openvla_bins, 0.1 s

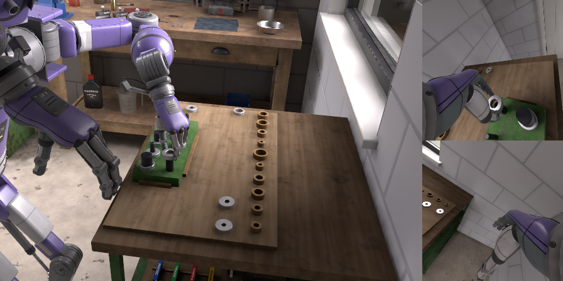R -194 49 611, -4 86 51, 97 15 -17, 96, tips 15 -12 123, 21 106 124, 4 106 125, -13 107 122. L -105 29 1094, -4 86 51, -60 -43 67, 22, tips 15 -21 124, 15 -70 125, 7 -45 63, -10 -43 56. Base. Camera 690, 4 -86 -51

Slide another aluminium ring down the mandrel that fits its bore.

128 128 128 128 128 128 255 128 128 128 128 128 128 128 128 128 128 128 128 127 130 129 128 128 128 17 128 128 128 128 128 128 128 128 128 128 128 128 128 128 128
